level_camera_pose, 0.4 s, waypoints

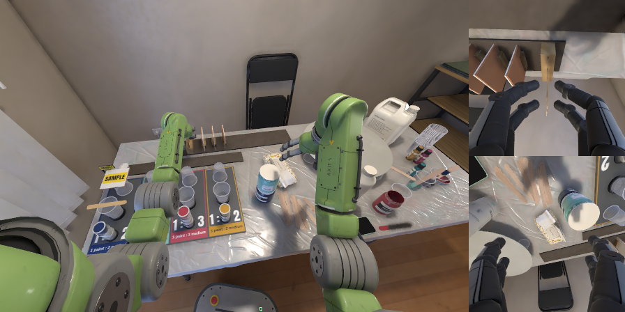R 242 473 412, 3 94 34, -99 -2 14, 126, tips 18 -74 147, 18 74 147, -18 74 147, -18 -74 147. L -250 625 689, -10 78 61, -99 0 -16, 23, tips 18 19 147, 18 -20 146, -18 -20 146, -18 20 147. Base. Camera 776, 0 75 66, 100 0 0
R561618353503594534401498514126t500500500i500500500m500500500r500500500 L437656422490578561401500484023t500500500i500500500m500500500r500500500 B500500500

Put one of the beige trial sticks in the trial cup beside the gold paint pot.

L437658423490578561401500484008t500492500i500508500m500508500r500492500
